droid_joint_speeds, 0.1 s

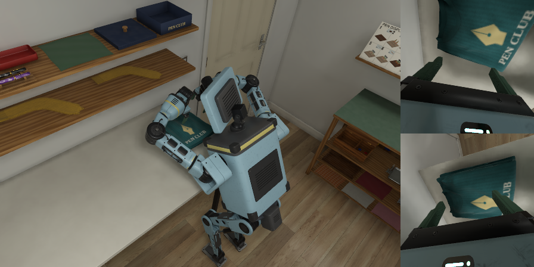R joints 141 28 -85 101 -86 96 -17, 521 -97 220, 29 0 -96, -96 -1 -29, 110. L joints 141 25 -85 99 94 -95 -15, 523 77 222, 29 0 -96, -96 -1 -29, 110. Torso joints 362. Base. Camera -542 1008 1456, 49 -53 -70, -68 -73 8

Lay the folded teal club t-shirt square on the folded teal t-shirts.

[0.11, 0.04, 0.14, 0.12, 0.26, 0.17, 0.14, 0.00, 0.12, 0.00, 0.15, 0.09, 0.28, -0.20, 0.14, 0.00, 0.000, 0.000, 0.000, 0.00]
